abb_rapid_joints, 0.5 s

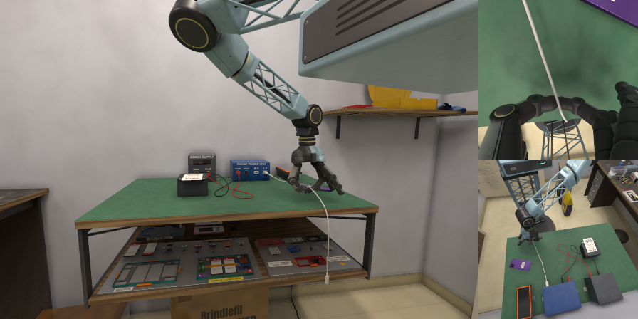R joints -41 87 -61 122 -79 -60 -153, 546 -117 857, -2 -7 -100, -33 -94 7, 0, tips 0 -13 158, 30 108 169, 0 6 160, -30 108 169. Torso joints 697. Camera -81 423 1076, 92 -38 -12, -38 -92 1
MoveAbsJ [-41.4,86.7,-61.1,122.0,-78.5,-60.3,-152.9], vmax, fine, tool0;
g_MoveTo 0.0;
Set_thumb [0.0,-12.9,157.5];
Set_index [30.3,108.2,168.9];
Set_middle [0.0,6.4,159.6];
Set_ring [-30.3,108.3,169.0];
Set_torso [696.9];

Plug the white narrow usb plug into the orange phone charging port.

MoveAbsJ [-41.6,86.4,-61.4,122.2,-79.0,-60.4,-152.7], vmax, fine, tool0;
g_MoveTo 0.3;
Set_thumb [0.0,-8.9,155.5];
Set_index [30.3,95.9,176.0];
Set_middle [0.0,0.4,156.6];
Set_ring [-30.3,95.9,175.5];
